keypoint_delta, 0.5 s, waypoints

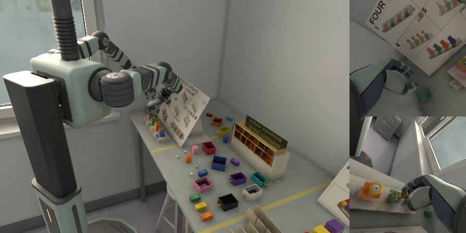R -113 625 1220, 0 100 0, -100 0 8, 17, tips 13 24 104, 20 53 105, 5 54 104, -8 36 47. L -146 584 1400, 0 100 -1, -91 0 -42, 22, tips 12 -22 105, 20 -57 106, 5 -57 105, -8 -33 56. Base. Camera 708, 1 46 89, 100 -2 0

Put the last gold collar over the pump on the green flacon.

R500498500504500500495500501t500499500i500501500m500501500r500500500 L500500500504500502496500498t500500500i500500500m500499500r500500500 B500500500
